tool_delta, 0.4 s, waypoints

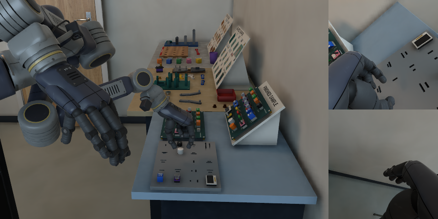R -124 257 484, 0 100 0, 90 0 -45, 96, tips 15 -12 123, 21 106 124, 4 106 125, -13 107 122, -28 104 102. L 41 488 901, 4 100 0, -100 4 7, 15, tips 15 -26 124, 15 -69 126, 6 -43 74, -10 -40 66, -22 -39 59. Base. Camera 1355, -1 38 93, 100 3 0

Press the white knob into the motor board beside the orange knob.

R501500500500500500500 L478487472500500500501t500499500i500501499m500500500r500500499l500500499 B500500500
